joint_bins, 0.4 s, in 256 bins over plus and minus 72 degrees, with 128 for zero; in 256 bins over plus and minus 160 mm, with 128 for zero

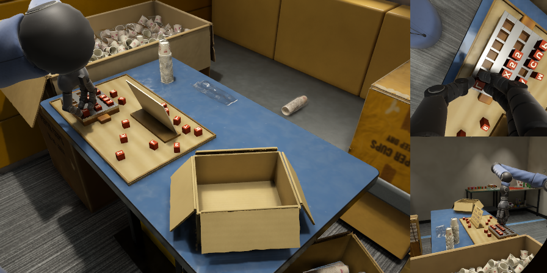R joints 5 107 -7 133 -69 8 149, 500 -533 817, 14 5 -99, 96 -27 13, 12, tips 0 -19 176, 15 10 175, -15 21 179. Torso joints 485. Base. Camera -432 -1117 1492, 77 13 -62, 16 -99 0

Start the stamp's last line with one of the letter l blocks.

121 133 136 127 128 132 130 27 128 126 128 128 129 128 128 128 128 128 128 128 128
